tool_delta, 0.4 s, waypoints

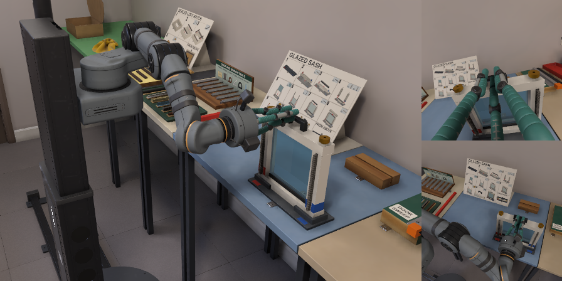R 220 481 1108, 87 0 50, 43 -50 -75, 17. Base. Camera 769, 1 45 89, 100 -1 0

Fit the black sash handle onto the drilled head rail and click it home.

R504502524500500500483 B500500500
